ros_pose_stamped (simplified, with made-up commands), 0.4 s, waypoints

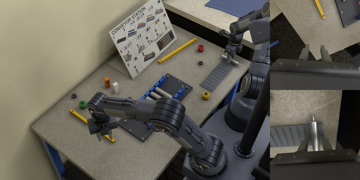R 331 -524 31, 0 1 -100, 3 -100 -1, 38. L 434 375 216, 0 0 -100, -56 -83 0, 34. Base. Camera -188 850 1447, 43 -47 -77, -76 -65 -3
right_pose: {position: {x: 0.3306, y: -0.5243, z: 0.0306}, orientation: {x: -1.000, y: -0.013, z: 0.002, w: 0.003}}
right_gripper: {position: 0.0380}
left_pose: {position: {x: 0.4340, y: 0.3747, z: 0.2160}, orientation: {x: -0.957, y: 0.290, z: 0.001, w: 0.000}}
left_gripper: {position: 0.0338}
base: {forward: 0.0000, left: 0.0000, turn_left: 0.000}

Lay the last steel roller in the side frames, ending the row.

right_pose: {position: {x: 0.3304, y: -0.5237, z: 0.0225}, orientation: {x: -1.000, y: -0.008, z: -0.002, w: 0.000}}
right_gripper: {position: 0.0390}
left_pose: {position: {x: 0.4334, y: 0.3751, z: 0.2161}, orientation: {x: -0.957, y: 0.290, z: 0.001, w: 0.000}}
